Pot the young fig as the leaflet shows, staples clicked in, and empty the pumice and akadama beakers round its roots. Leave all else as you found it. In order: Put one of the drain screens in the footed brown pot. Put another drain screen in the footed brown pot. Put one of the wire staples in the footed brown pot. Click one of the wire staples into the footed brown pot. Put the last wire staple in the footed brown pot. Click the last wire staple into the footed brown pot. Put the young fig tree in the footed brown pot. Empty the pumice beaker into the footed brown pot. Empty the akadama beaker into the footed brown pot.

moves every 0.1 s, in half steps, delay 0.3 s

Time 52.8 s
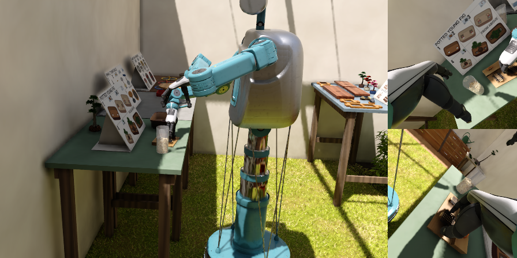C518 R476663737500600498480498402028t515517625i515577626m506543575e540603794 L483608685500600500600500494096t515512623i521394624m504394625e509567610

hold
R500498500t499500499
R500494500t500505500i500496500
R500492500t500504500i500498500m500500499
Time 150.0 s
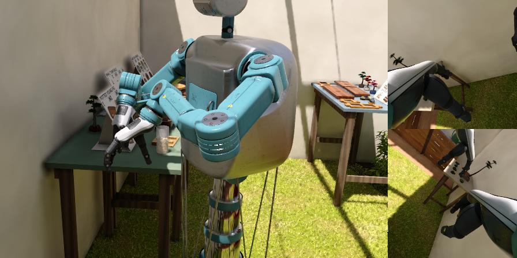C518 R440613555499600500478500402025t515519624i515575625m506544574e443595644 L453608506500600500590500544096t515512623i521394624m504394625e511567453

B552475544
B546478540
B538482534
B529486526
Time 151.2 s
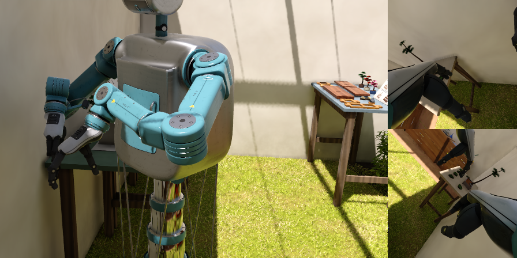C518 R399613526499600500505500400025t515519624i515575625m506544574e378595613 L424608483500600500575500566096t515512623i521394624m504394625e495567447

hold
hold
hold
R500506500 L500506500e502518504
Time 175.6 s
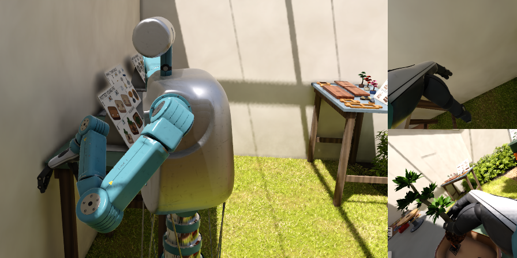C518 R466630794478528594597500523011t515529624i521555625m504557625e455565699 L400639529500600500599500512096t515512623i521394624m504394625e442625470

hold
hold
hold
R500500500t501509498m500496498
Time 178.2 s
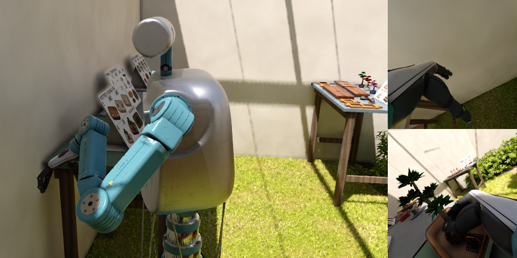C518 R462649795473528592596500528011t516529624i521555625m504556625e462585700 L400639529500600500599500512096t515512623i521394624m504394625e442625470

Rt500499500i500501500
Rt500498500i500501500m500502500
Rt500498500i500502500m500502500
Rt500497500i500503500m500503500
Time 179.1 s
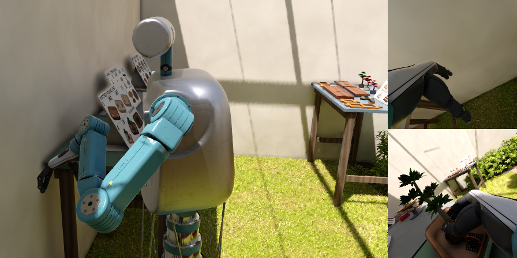C518 R462650795473528592596500528021t516525625i522561626m504562625e462585700 L400639529500600500599500512096t515512623i521394624m504394625e442625470

hold
R504494485t500499500m500501501
R512486456
R518478438m500501500
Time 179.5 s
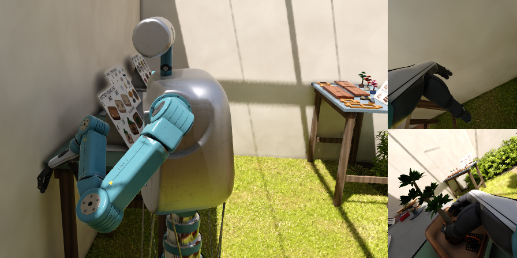C518 R462650795473528592596500528035t515521625i522572625m504572625e462585700 L400639529500600500599500512096t515512623i521394624m504394625e442625470

R522476431500502500500
R518482446
R508492476
R502498495
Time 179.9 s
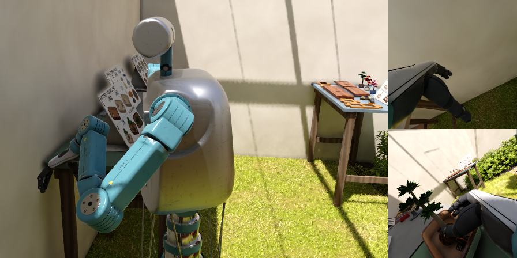C518 R465646786473528592596500528037t515521625i522572625m504573625e459576701 L400639529500600500599500512096t515512623i521394624m504394625e442625470

hold
hold
hold
hold
hold
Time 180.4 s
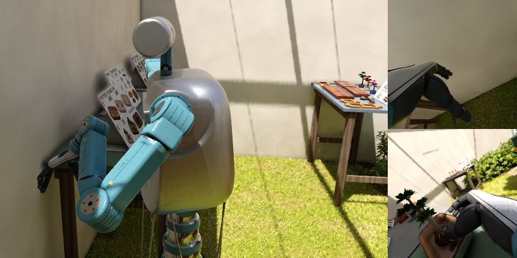C518 R466645780474528592596500527037t515521625i522572625m504573625e457570700 L400639529500600500599500512096t515512623i521394624m504394625e442625470

R507480470
R516458441
R515432448e478420482
R510424471500500500500
R505450488
hold
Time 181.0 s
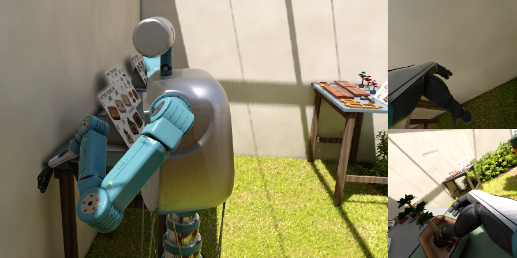C518 R468639773474528592596500527037t515521625i522572625m504573625e453560698 L400639529500600500599500512096t515512623i521394624m504394625e442625470

R501498502
hold
hold
B495499502
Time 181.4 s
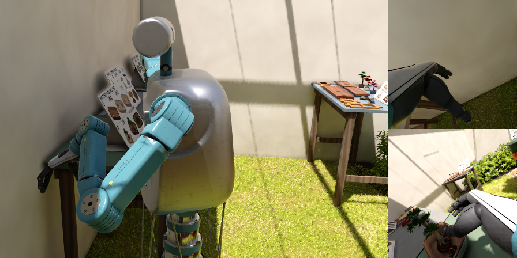C518 R469630770474528592596500527037t515521625i522572625m504573625e451554696 L400639529500600500599500512096t515512623i521394624m504394625e442625470

B486496504
B476494506
B466492509
B458489511
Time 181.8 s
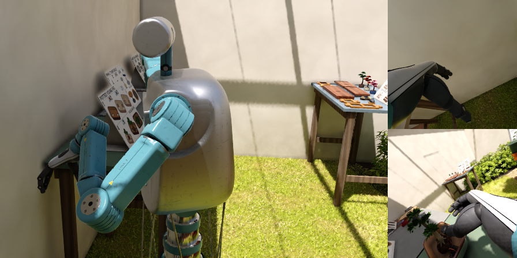C518 R469630770474528592596500528037t515521625i522572625m504573625e452554696 L401639529500600500599500512096t515512623i521394624m504394625e443625470

B451487513
B445486515
B441485516
B438484516
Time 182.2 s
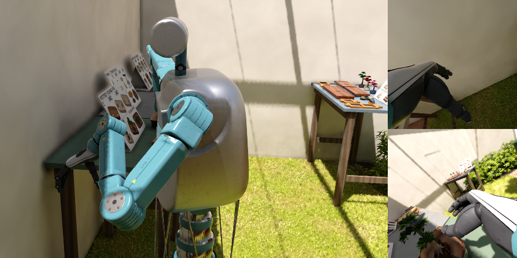C518 R478630775471528592595500530037t515521625i522572625m504573625e462554700 L415639532500600500599500515096t515512623i521394624m504394625e460625475

B437484517
B438484517
B440485516
B443485515
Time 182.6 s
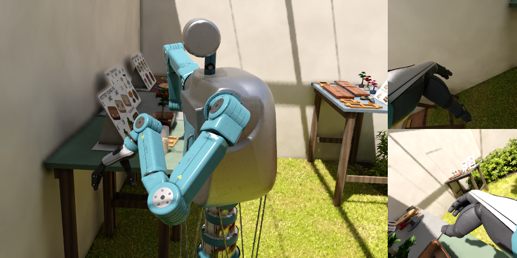C518 R493630784467528590594500535037t515521625i522572625m504573625e481554708 L443639538500600500598500520096t515512623i521394624m504394625e489625483

B448487514
B454488512
B462490510
B471493508
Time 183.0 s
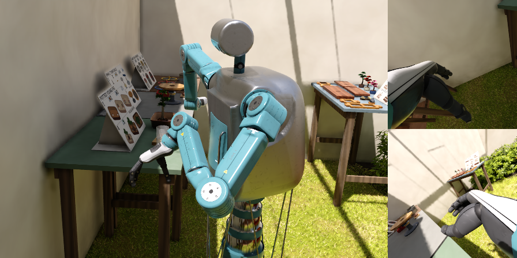C518 R508630794462528588592500539037t515521625i522572625m504573625e500554718 L471639546500600500597500525096t515512623i521394624m504394625e520625493

B480495506
B489497503
hold
hold
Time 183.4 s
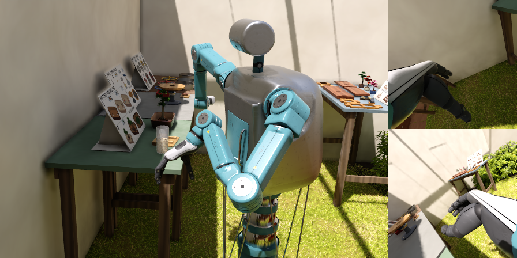C518 R518630802459528587591500542037t515521625i522572625m504573625e512554725 L489639553500600500596500528096t515512623i521394624m504394625e539625501

hold
hold
hold
hold
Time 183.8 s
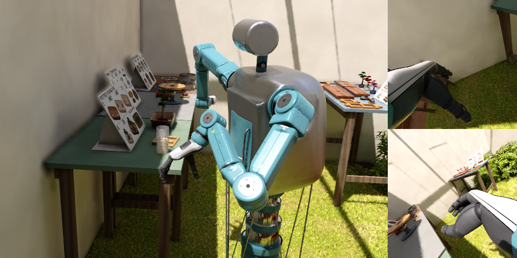C518 R519630803459528587590500543037t515521625i522572625m504573625e514554726 L491639553500600500596500528096t515512623i521394624m504394625e542625502

hold
R471494476501480502500t500495500i499506500m500506500
R442490450501460502500t500489500i499512500m500511500
R433490437502450504500t500484500i500516500m500516500
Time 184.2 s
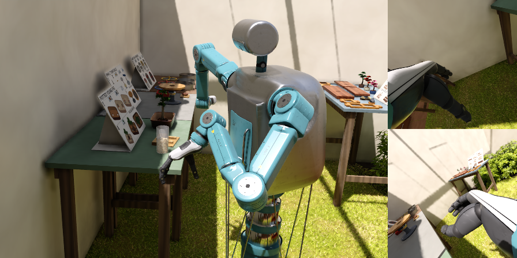C518 R519630802459528587590500543037t515521625i522572625m504573625e514554726 L491639553500600500596500528096t515512623i521394624m504394625e542625502

R436496433500450504500t500482500i500518500m500517500
R441504429500450504500t500484500i500515500m500515500
R444510423502450504500m500510500
R451516417502450504500
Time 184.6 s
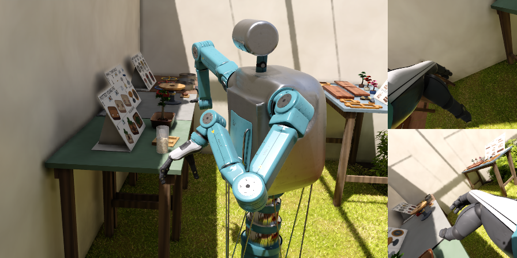C518 R507628791436527572575501566062t515508625i521586625m504586625e513551724 L491639553500600500596500528096t515512623i521394624m504394625e542625502

R455520413500448504500
R462524409500448504500
R468528407502450504500
R473530404502450504500
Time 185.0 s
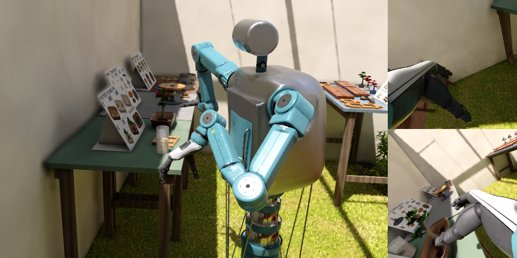C518 R494630774414524544546502589088t515495625i521598625m504598625e512552725 L491639553500600500596500528096t515512623i521394624m504394625e542625502

R477532402500450504500
R485534401500450504500
R489534401502450504500
R494532401502450504500
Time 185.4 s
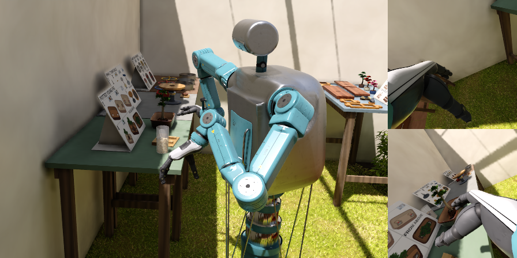C518 R487636752403522510511502599088t515495625i521598625m504599625e513560727 L491639553500600500596500528096t515512623i521394624m504394625e542625502

R498530401502450504500
R503528407502452504500
R507526414501454502500
R510524420501458502500
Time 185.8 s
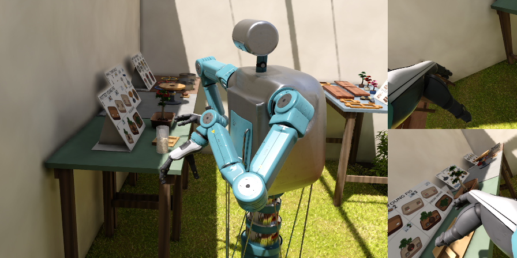C518 R485643729405519475475502597088t515495625i521598625m504599625e517570731 L491639553500600500596500528096t515512623i521394624m504394625e542625502

R510520430501464502500
R508512458501476502500
hold
hold
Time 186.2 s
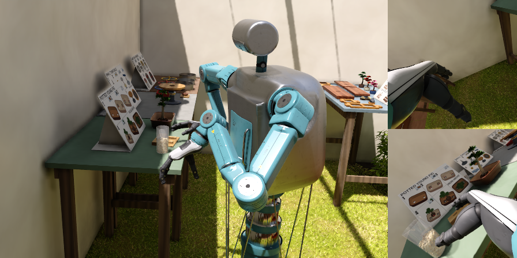C518 R486648709417518447446500584088t515495625i521598625m504599625e522578732 L491639553500600500596500528096t515512623i521394624m504394625e542625502

hold
hold
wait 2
R469508482
R438516464
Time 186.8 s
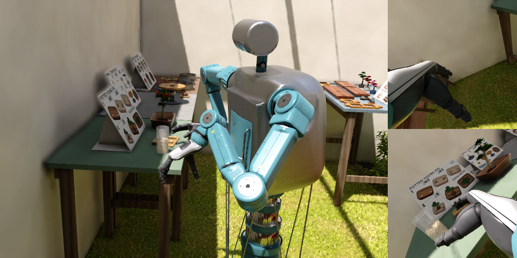C518 R487649706421517441440500580088t515495625i521598625m504599625e523580733 L491639553500600500596500528096t515512623i521394624m504394625e542625502

R426518458
R430520456
R433524455
R438524455
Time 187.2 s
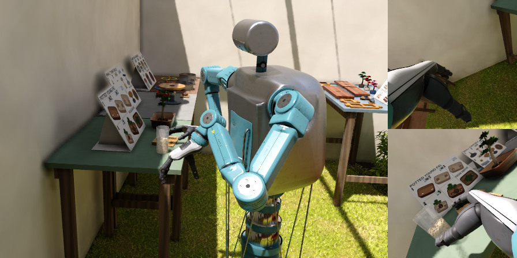C518 R479651701421517441440500580088t515495625i521598625m504599625e524581733 L491639553500600500596500528096t515512623i521394624m504394625e542625502

R449518465
R465512475
R483506488
hold
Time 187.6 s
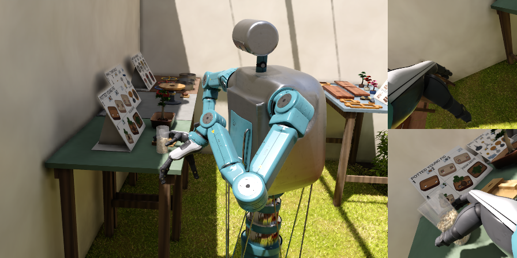C518 R465656691421517441440500580088t515495625i521598625m504599625e526589732 L491639553500600500596500528096t515512623i521394624m504394625e542625502

hold
Rt500502500i500496500m500497500
Rt500507500i500491500m500492500
Rt500511500i500487500m500488500
Rt500510500i500487500m500488500
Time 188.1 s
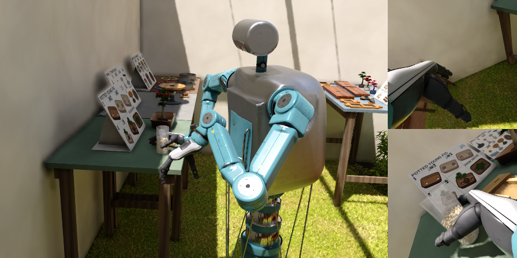C518 R461657689421517441440500580088t515495625i521598625m504599625e527593731 L491639553500600500596500528096t515512623i521394624m504394625e542625502

Rt500509499i500487500m500488500
Rt500510500i500493500m500488500
Rt500510500i500495500m500495500
Rt500504500i500497500m500495500
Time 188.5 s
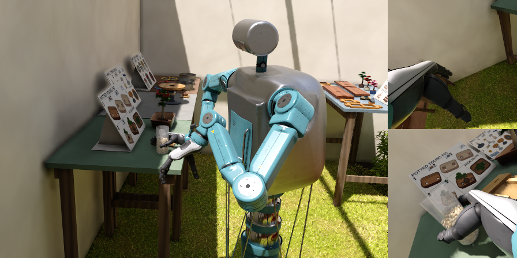C518 R461657689421518441440500580064t515506625i521583625m504586625e527592731 L491639553500600500596500528096t515512623i521394624m504394625e542625502

Rt500503500i500497500
Rt500503500
Rt500502500
Rt500506499i500496499m500498499
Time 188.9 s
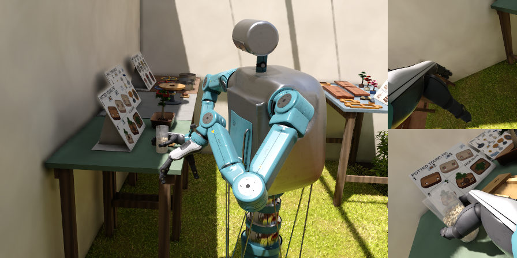C518 R461657689421518441440500580047t515515625i521577625m504577625e527592731 L491639553500600500596500528096t515512623i521394624m504394625e542625502

Rt500510498i500493499m500496499
hold
Rt500498501i500503501m500501501
Rt500495501i500505501
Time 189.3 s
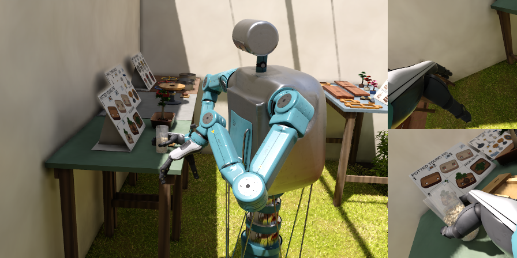C518 R461657689421518441440500580040t515519624i521573625m504575625e527592731 L491639553500600500596500528096t515512623i521394624m504394625e542625502

Rt500494502i500505501
Rt500496500i500504500m500503500
Rt500492500i500508500m500508500
Rt500489500i500512500m500513500
